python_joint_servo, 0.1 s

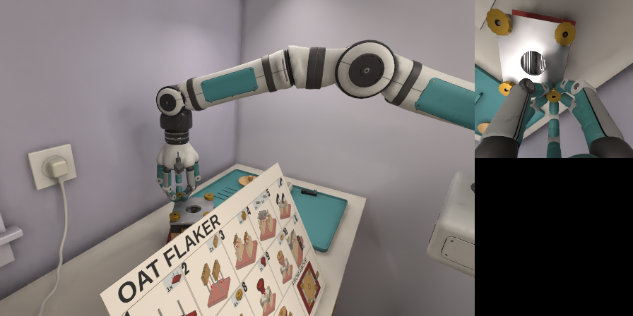R joints -29 64 44 0 72 26, 701 355 907, -1 0 -100, 100 4 -1, 21, tips 0 -18 146, 17 -6 147, 11 15 146, -11 15 146, -18 -5 146. Torso joints 661. Base. Camera 166 722 1259, 62 -70 -36, -73 -68 4
arm.servo_j([-0.502, 1.111, 0.774, 0.006, 1.257, 0.462])
arm.gripper.move(0.021)
arm.move_thumb(0.000, -0.018, 0.146)
arm.move_index(0.017, -0.006, 0.147)
arm.move_middle(0.011, 0.015, 0.146)
arm.move_ring(-0.011, 0.015, 0.146)
arm.move_little(-0.018, -0.005, 0.146)
torso.move(0.661)
base.move(0.000, 0.000, 0.000)

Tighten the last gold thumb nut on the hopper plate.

arm.servo_j([-0.502, 1.106, 0.782, 0.008, 1.253, 0.924])
arm.gripper.move(0.006)
arm.move_thumb(0.000, -0.009, 0.142)
arm.move_index(0.006, -0.001, 0.141)
arm.move_middle(0.003, 0.005, 0.139)
arm.move_ring(-0.004, 0.005, 0.140)
arm.move_little(-0.007, -0.003, 0.140)
